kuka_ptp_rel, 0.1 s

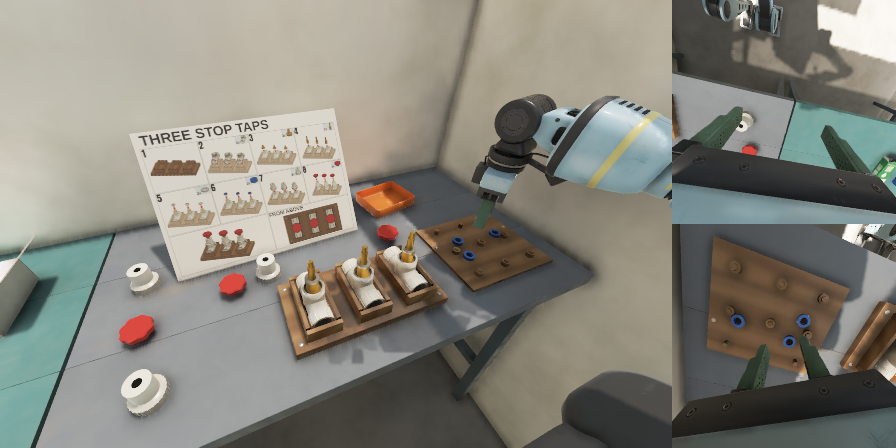R joints 126 68 -89 83 91 -95 -17, 530 -503 895, 0 0 -100, -51 86 0, 42. L joints 141 64 -80 134 -66 102 -106, 349 260 996, 0 0 -100, 0 100 0, 110. Torso joints 333. Base. Camera 217 -32 1246, 73 -29 -62, -37 -93 0

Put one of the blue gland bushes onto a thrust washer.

R: PTP_REL {A1 -1.32, A2 -0.05, A3 0.21, A4 -3.82, A5 -0.37, A6 1.41, A7 -6.75}
L: PTP_REL {A1 0.03, A2 -0.02, A3 0.02, A4 0.04, A5 0.03, A6 0.00, A7 0.06}
